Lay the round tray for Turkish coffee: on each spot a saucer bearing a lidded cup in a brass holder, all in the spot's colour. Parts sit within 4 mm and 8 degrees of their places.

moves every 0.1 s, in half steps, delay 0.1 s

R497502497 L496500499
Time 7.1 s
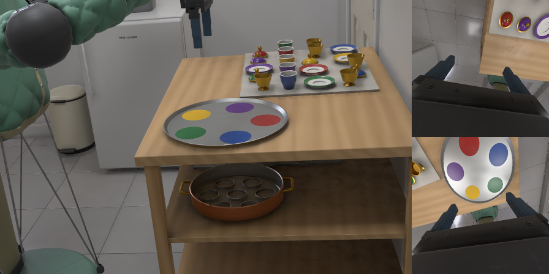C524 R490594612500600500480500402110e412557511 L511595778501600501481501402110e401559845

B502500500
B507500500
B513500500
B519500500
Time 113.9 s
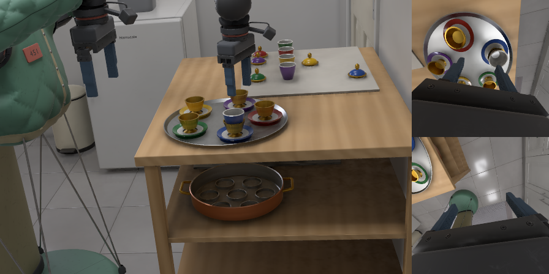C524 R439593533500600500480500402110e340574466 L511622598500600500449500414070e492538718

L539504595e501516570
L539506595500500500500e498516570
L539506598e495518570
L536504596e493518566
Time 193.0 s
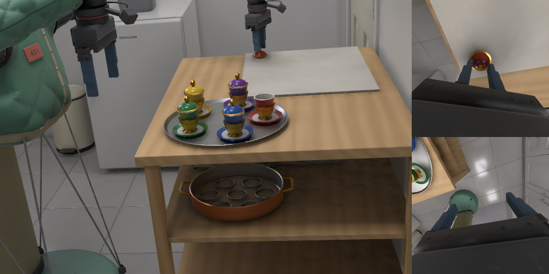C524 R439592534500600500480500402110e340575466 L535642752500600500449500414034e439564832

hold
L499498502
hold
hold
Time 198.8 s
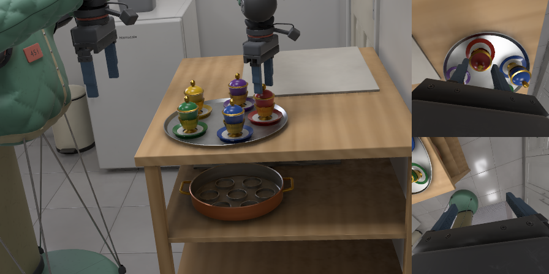C524 R439593533500600500480500402110e340575466 L526628607500600500449500414053e493543727

hold
hold
L499494502
L499480502e500498487
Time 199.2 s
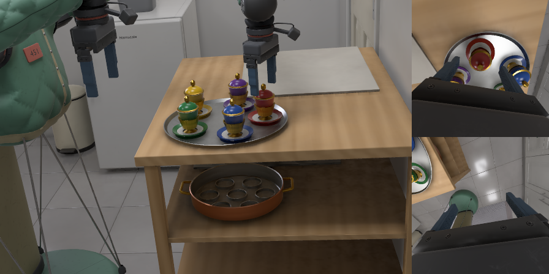C524 R439593533500600500480500402110e340575466 L526627607500600500448500414090e493543727

L497460503e496488489
L497436503e493480492
L493418505e491474495
L482408506e487466500
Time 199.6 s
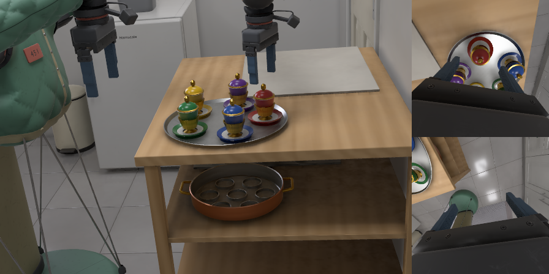C524 R439592533500600500480500402110e340575466 L525615607500600500449500414090e491536728

L468410508e486466502
L454420509e485466506
L444436512e487472507
L448456510e491482505
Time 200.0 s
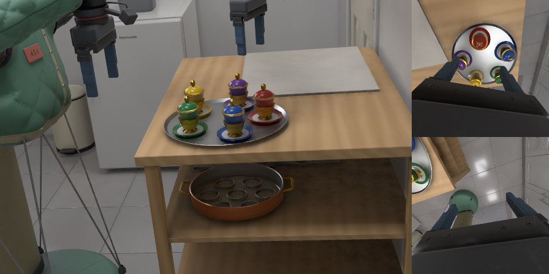C524 R439593533500600500480500402110e340575466 L518599609500600500449500414090e487529731

L463476508e497492500
L479490507e501500496
hold
hold
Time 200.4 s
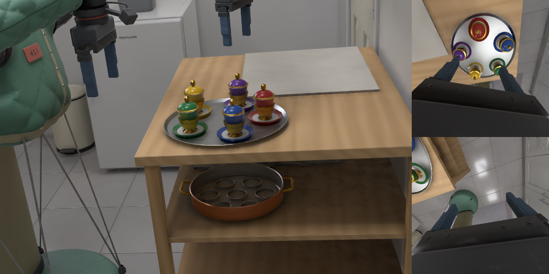C524 R439593533500600500480500402110e340575466 L511595610500600500448500414090e485524734

hold
hold
hold
hold
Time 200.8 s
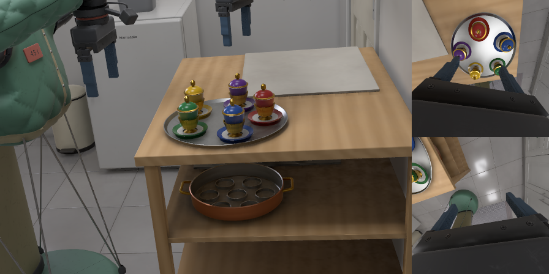C524 R439593533500600500480500402110e340575466 L511595610500600500448500414090e485524734

hold
hold
hold
hold
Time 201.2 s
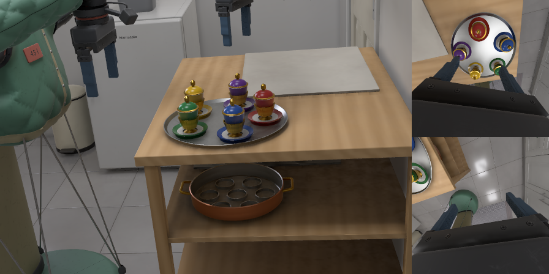C524 R439593533500600500480500402110e340575466 L511595610500600500449500414090e485524734

done
